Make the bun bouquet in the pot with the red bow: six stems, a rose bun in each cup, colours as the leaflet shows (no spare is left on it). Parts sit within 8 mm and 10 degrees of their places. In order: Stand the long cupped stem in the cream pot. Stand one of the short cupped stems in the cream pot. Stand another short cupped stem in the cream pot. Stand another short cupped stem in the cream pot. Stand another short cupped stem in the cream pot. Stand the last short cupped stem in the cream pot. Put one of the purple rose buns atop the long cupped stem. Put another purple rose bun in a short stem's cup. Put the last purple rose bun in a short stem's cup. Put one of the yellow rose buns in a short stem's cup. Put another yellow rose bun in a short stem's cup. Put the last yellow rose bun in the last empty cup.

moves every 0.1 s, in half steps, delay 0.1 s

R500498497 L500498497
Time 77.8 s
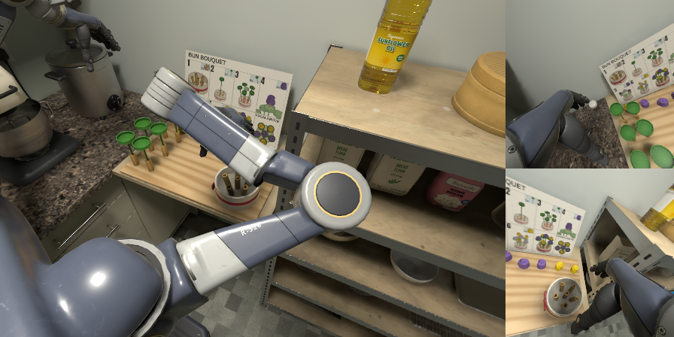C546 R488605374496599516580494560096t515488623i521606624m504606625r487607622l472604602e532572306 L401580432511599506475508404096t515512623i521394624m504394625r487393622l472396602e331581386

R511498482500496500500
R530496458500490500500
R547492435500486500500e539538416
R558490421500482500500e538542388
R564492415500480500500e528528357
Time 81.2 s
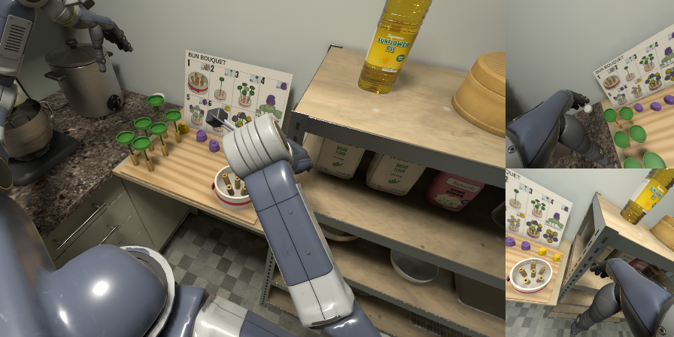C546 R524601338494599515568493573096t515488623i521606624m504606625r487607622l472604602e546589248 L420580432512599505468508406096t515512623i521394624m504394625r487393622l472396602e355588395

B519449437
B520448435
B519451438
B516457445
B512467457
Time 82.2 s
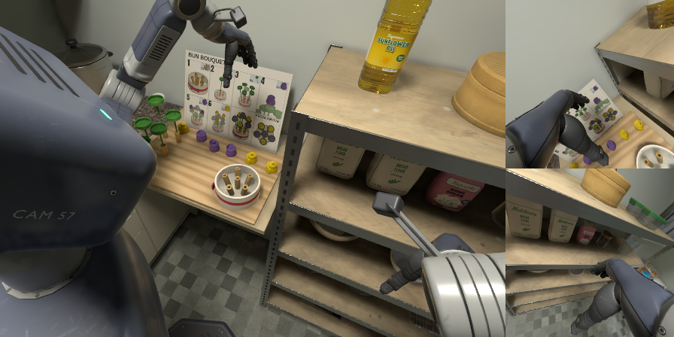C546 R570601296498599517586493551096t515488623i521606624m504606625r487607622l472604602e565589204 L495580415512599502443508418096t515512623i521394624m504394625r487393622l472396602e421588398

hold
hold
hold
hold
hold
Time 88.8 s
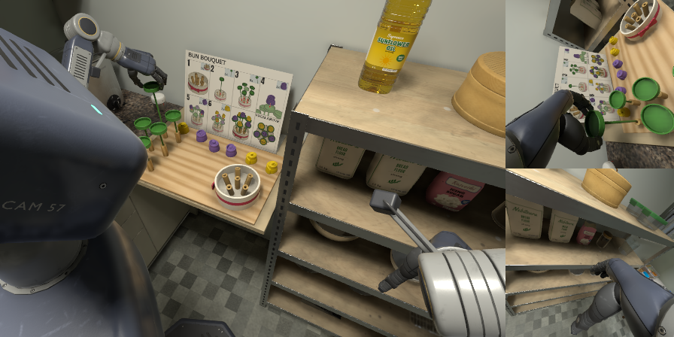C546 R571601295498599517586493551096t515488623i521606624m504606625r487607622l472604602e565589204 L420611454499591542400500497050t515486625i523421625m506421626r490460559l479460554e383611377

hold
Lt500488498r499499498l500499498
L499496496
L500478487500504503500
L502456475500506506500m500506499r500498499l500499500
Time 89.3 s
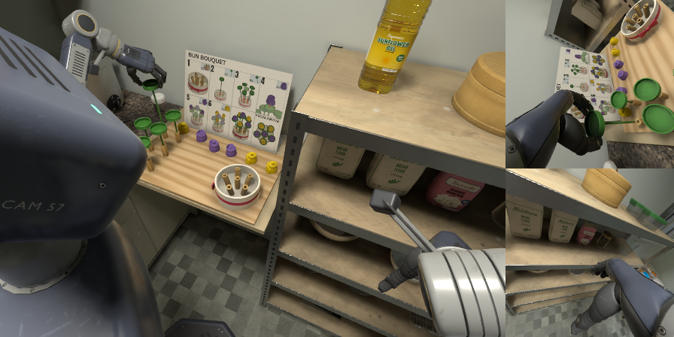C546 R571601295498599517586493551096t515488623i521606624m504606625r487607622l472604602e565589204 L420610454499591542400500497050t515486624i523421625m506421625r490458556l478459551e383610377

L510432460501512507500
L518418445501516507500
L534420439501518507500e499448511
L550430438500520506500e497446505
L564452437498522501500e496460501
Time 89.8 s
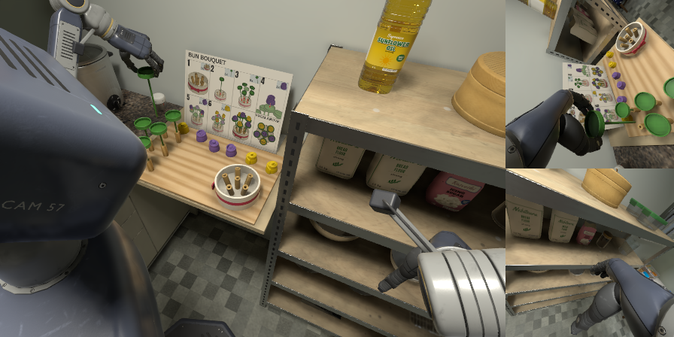C546 R570601295498599517586493551096t515488623i521606624m504606625r487607622l472604602e565589204 L426591441498590543401493511050t515486624i523421625m506421625r490457555l478458551e382596379

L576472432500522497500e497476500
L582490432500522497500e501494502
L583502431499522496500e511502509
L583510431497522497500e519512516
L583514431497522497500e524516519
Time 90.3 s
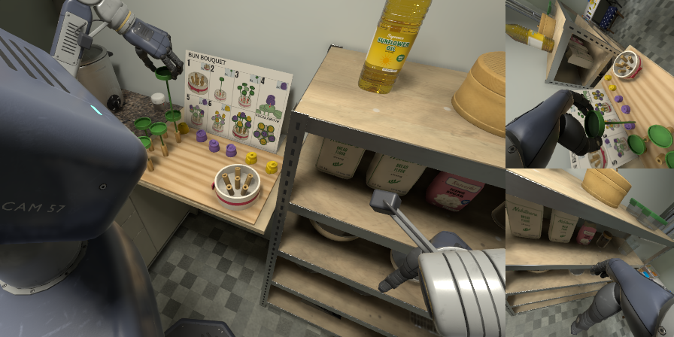C546 R571601295498599517586493551096t515488623i521606624m504606625r487607622l472604602e565589204 L448586423508590542405494532050t515486624i523421625m506421625r490457555l478458551e383595381

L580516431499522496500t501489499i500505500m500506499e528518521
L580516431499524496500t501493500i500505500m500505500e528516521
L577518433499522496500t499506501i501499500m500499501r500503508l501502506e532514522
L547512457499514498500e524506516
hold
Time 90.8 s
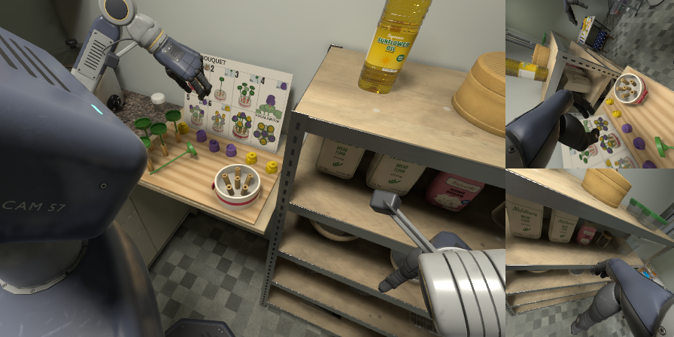C546 R571602295497599517586493551096t515488623i521606624m504606625r487607622l472604602e565589204 L470591405518591538414496550033t515476624i523428625m506427625r490459560l478459554e391598386

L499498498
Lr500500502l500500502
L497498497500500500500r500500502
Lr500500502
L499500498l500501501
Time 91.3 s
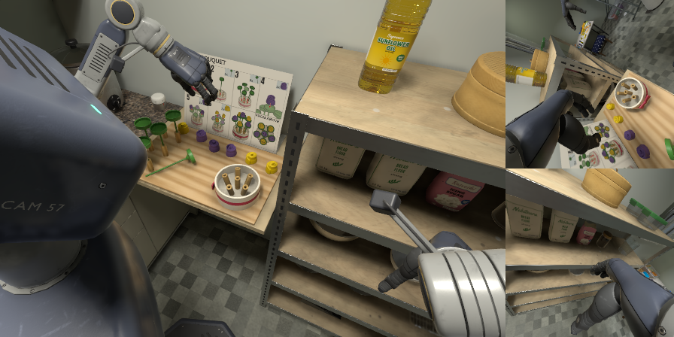C546 R570601295498599517586493551096t515488623i521606624m504606625r487607622l472604602e565589204 L470591404519591538414496551039t515480624i524426625m506426625r490460565l478460558e391598386

Lr500500501
hold
Ll501500500
Lt500503500i500497500m500497500
L494516502495504507500t500512500i500488500m500488500
L488538510488510513500t500513500i500488500m500488500e500498500
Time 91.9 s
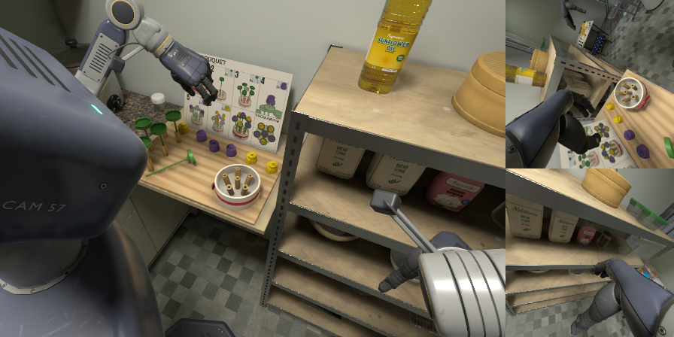C546 R571601295497599517586493551096t515488623i521606624m504606625r487607622l472604602e565589204 L470591404519591538414496551041t515481624i524425625m506425625r490460566l479461559e391598386

L485556516483514520500e490486495
L480564520480516523500e486474493
L479570521478516524500e493468498
L477572520480516525500e500466503
L479570521480516525500e512470508
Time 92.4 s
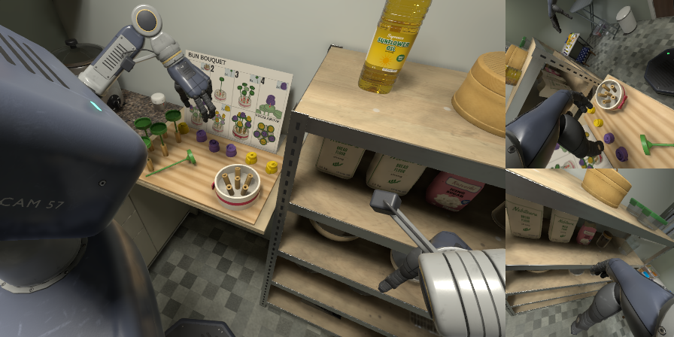C546 R571602295497599517586493551096t515488623i521606624m504606625r487607622l472604602e564589204 L466607408505598521423491563065t514494624i524413625m506413625r490460566l479461559e389594385

L480570520478516524500e524478516
L480572520478518524500e534476521
L480574520480518525500e541474523
L480572520480516525500e552474527
L480572520480516525500e558488527
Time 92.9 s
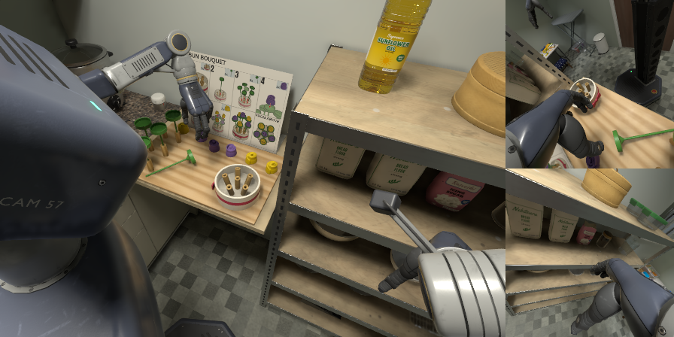C546 R571602295498599517586493551096t515488623i521606624m504606625r487607622l472604602e565589204 L459630414480598499439488578066t514494624i524413625m506413625r490460566l479461559e399585391

L480576520478516524500e569502531
L481580521478516524500e579518530
Re503504500 L483574517484514519500e566534522
L489562512490510513500e547536512
L493538504495504507500
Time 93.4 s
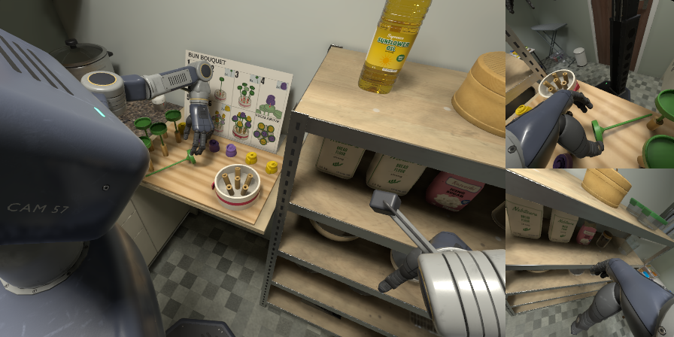C546 R571601295497599517586493551096t515488623i521606624m504606625r487607622l472604602e565589204 L454649419461591486451492587066t514494624i524413625m506413625r490460566l479461559e413589396

L497514497
hold
L499498498
hold
hold
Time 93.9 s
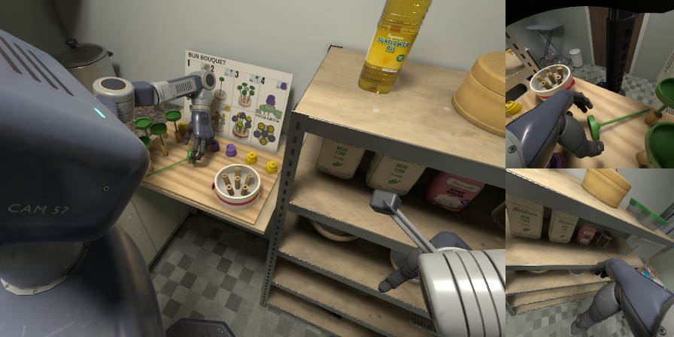C546 R570601295498599517586493551096t515488623i521606624m504606625r487607622l472604602e565589204 L453654420458589485453493588066t514494624i524413625m506413625r490460566l479461559e417592397

hold
hold
hold
hold
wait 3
L499514498t501498500i500501500m500502500
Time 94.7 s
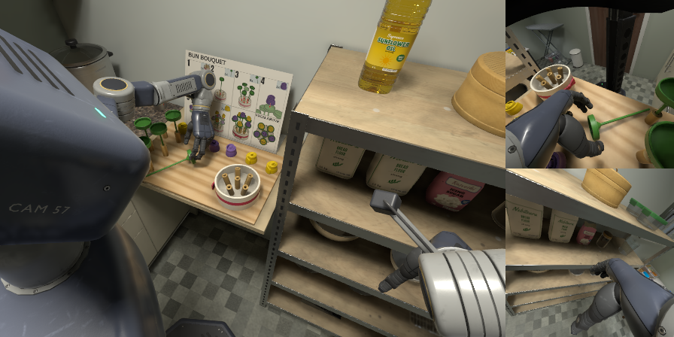C546 R571601295497599517586493551096t515488623i521606624m504606625r487607622l472604602e565589204 L453654420458589485453493588066t514494624i524413625m506413625r490460566l479461559e416592397

L502528499
L503532497m500501500
L503526497t500494500i500505500m500504500
L500516497500502500500t500488500i500512500m500511500
L499506498t500495500i500503500m500502500r500500499
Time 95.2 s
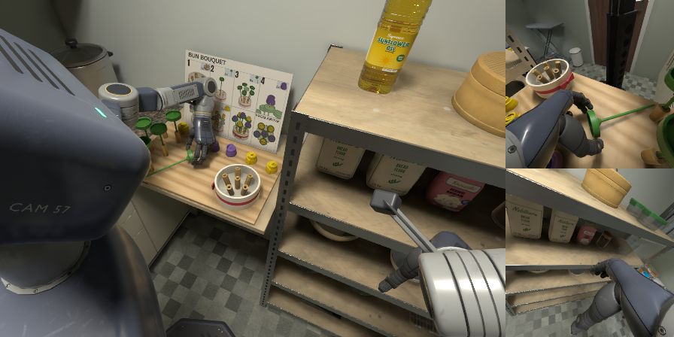C546 R571601295497599517586493551096t515488623i521606624m504606625r487607622l472604602e565589204 L453661420458589485453493588057t515489624i524417625m506417625r490460566l479461559e418596397

Lt500500501i500500501m501500500r500501500
Lt500496500i499502500m500501500r500500499
Lt500491500i499505500m500505500r500500497l500500498
Lt500488498i499506499m500506499
Lt500489499r500500497l501500497
L499496498t500488499i500507500m500506499r500500497
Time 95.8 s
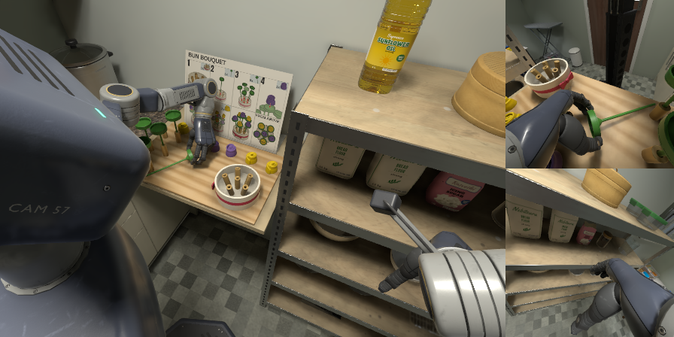C546 R571601295497599517586493551096t515488623i521606624m504606625r487607622l472604602e565589204 L453661420458589485454493588051t515486624i524420625m506420625r490460563l479461557e418596397

L500478497l501499498
L500460497r500500497l500500498e496474498
L499454498
L497458497t501488499i499506499r500499497l500500498
L500474497
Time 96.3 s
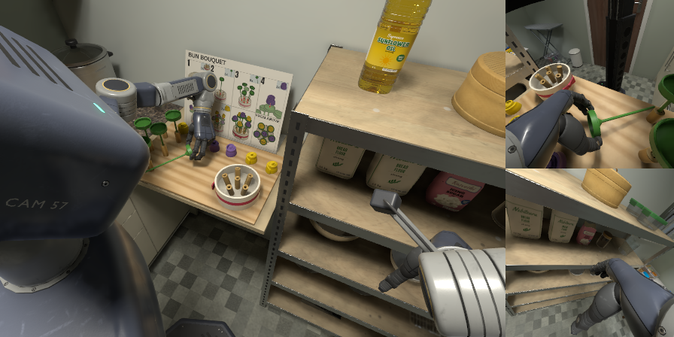C546 R571601295498599517586493551096t515488623i521606624m504606625r487607622l472604602e565589204 L453653420458590485454493588051t515486625i524421626m507420625r490460559l479461554e417591397

L499490498
Lt502488498r500499498l500499498
hold
L499498496502500499500
L503486492503500495500r499498499l500499499
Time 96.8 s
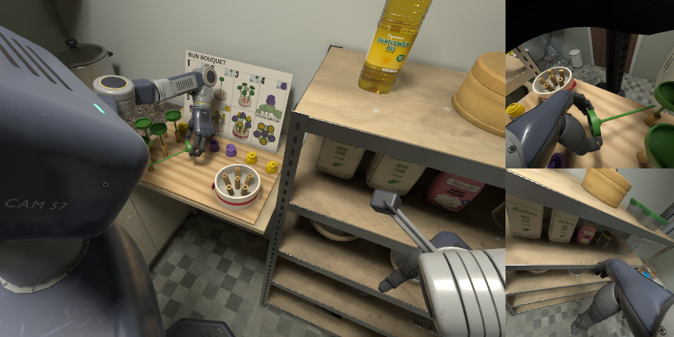C546 R571601295497599517586493551096t515488623i521606624m504606625r487607622l472604602e565589204 L453651420458590485454493588051t515486624i524421625m507420625r490459556l478459551e417591397

L508472485504502489500
L516460476507504481500
L524452469509504474500e456472485
L525448465511504470500
L527448464511504467500
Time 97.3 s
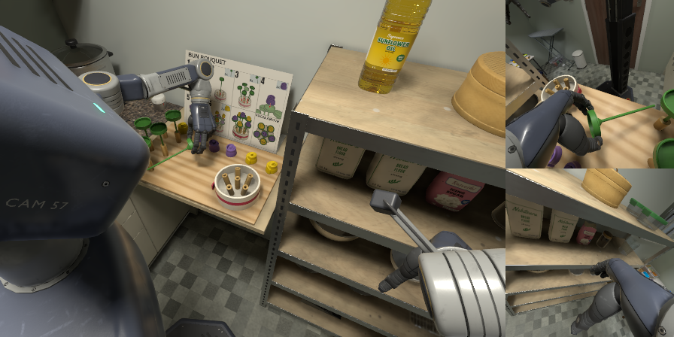C546 R571601295497599517586493551096t515488623i521606624m504606625r487607622l472604602e565589204 L459642415473596492455495589051t515486624i524421625m507420625r490457556l478458551e406585394

L528448465511506467500
L528450465509506468500
L528450465509506468500e466492482
L528450465511506467500
L528450465511504467500
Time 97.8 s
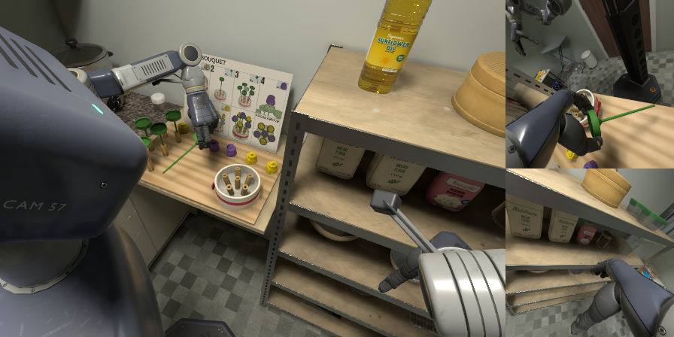C546 R571601295497599517586493551096t515488623i521606624m504606625r487607622l472604602e565589204 L467630407501600502459498591051t516486624i524421625m507420625r490457556l478458551e397583390

L528452465509504468500
L528454465509506468500e477508486
L527454467511506467500e476510484
L527452467511506467500t500488499e476514484
L528454465511506467500e481518487
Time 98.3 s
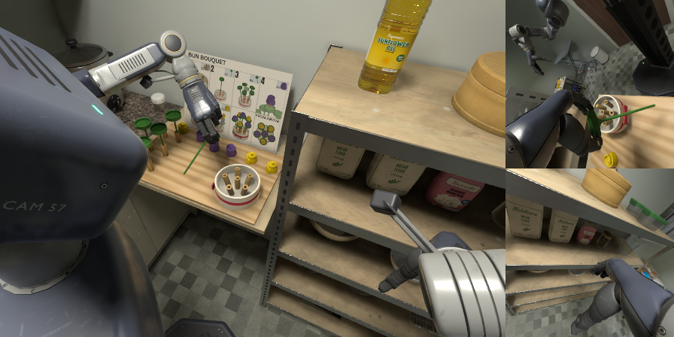C546 R571601295497599517586493551096t515488623i521606624m504606625r487607622l472604602e565589204 L477615397534593513464500593051t516486624i524421625m507420625r490457556l478458551e387586384

L529458467511506467500
L529462467509506468500
L532468467509506468500
L534476468511506467500e496538495
L532484473509506468500e499538496
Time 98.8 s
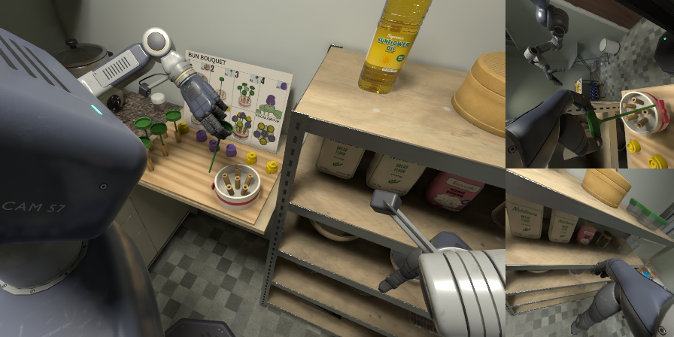C546 R571601295497599517586493551096t515488623i521606624m504606625r487607622l472604602e565589204 L487604389562576519469501595051t515486624i524421625m507420625r490457556l478458551e385594382

L529492475509504471500e500542494
L523504480507504478500e500538494
L512514487504502486500
L505510493
L500504497
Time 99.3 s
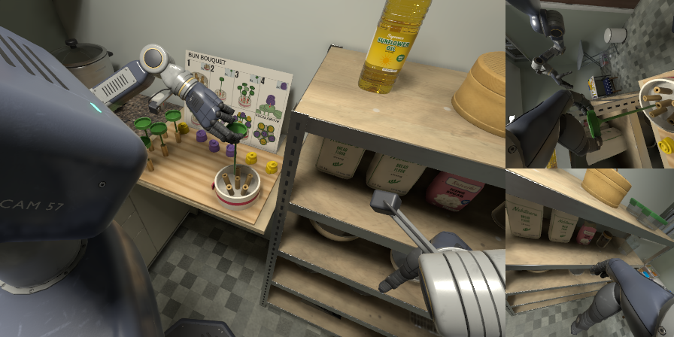C546 R571602295497599517586493551096t515488623i521606624m504606625r487607622l472604602e565589204 L494604384576561521472501596051t515486624i524421625m507420625r490457556l478458551e384603380

hold
hold
hold
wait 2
L499508498500502497500
L499518498500502494500
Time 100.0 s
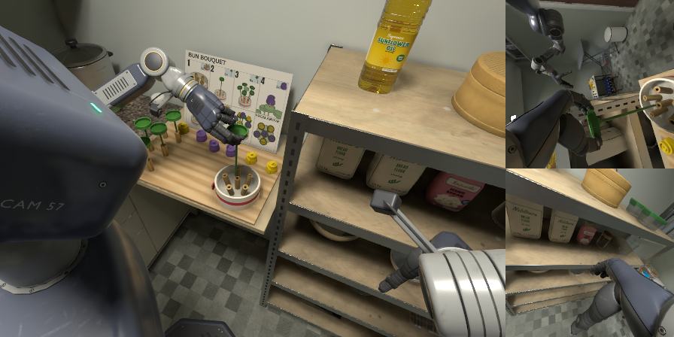C546 R571601295497599517586493551096t515488623i521606624m504606625r487607622l472604602e565589204 L494605384577560521473501596051t515486624i524421625m507420625r490457556l478458551e384604380

L499520498502500496500
L497520500
L497528500e496514493
L499536498e495518491
L499540498e497522490
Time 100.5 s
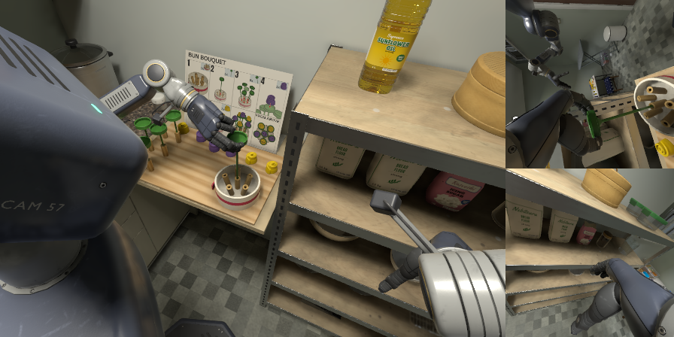C546 R571601295497599517586493551096t515488623i521606624m504606625r487607622l472604602e565589204 L494611384578559521473501596051t515486624i524421625m507420625r490457556l478458551e384608378

L499538498
L497522497
L497506497
hold
hold
Lt500491499i500504500m500504499
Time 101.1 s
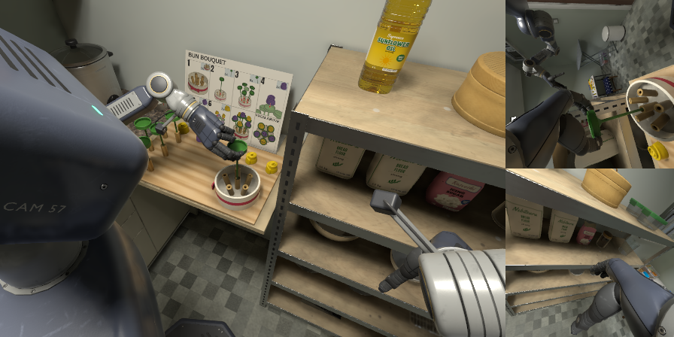C546 R571601295497599517586493551096t515488623i521606624m504606625r487607622l472604602e565589204 L494618384578559521473501596051t515486624i524421626m507420625r490457556l478458551e383613376

Lt500497500i500502500m500501500
Lt500501500i500499500m500499500
Lt500502500i500498500m500498500
Lt500503500i500497500m500497500
Lt500504500i500496500m500496500
Lr500501502l500501501
Lr501504503l501502505
